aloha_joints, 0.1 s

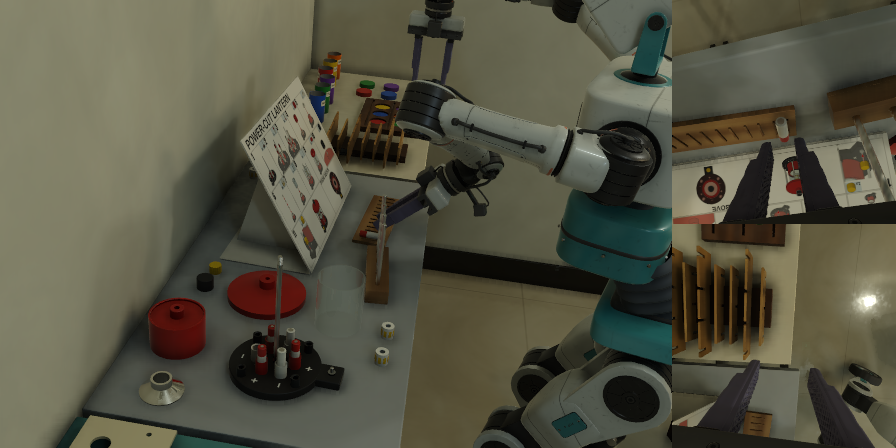R joints 120 29 -124 54 -58 91 92, 590 -303 239, 0 0 -100, -96 -27 0, 58. L joints 100 14 -124 119 -137 86 -47, 494 103 55, 71 20 -68, -27 96 0, 27. Torso joints 289. Base. Camera -83 1420 819, 41 -78 -48, -87 -50 7
[1.744, 0.244, -2.173, 2.071, -2.387, 1.509, -0.825, 0.21, 2.087, 0.504, -2.170, 0.938, -1.020, 1.588, 1.602, 0.46, 0.289, 0.000, 0.000, 0.000]

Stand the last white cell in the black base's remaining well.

[1.741, 0.248, -2.175, 2.065, -2.389, 1.502, -0.827, 0.21, 2.087, 0.503, -2.170, 0.937, -1.020, 1.588, 1.601, 0.46, 0.289, 0.000, 0.000, 0.000]
